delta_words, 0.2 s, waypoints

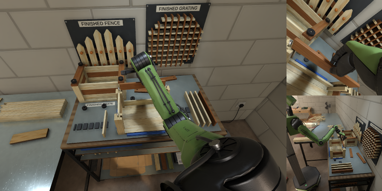R -3 504 574, 16 99 1, -10 1 100, 5, tips 15 38 124, 23 57 125, 6 58 125, -10 42 56. Base. Head -35 47. Camera 1575, 0 73 68, 100 0 0

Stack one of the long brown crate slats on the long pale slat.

R down 8 near 1 tipaway 0 close 5t502512496i499493497m500494497r500500500 B500500500
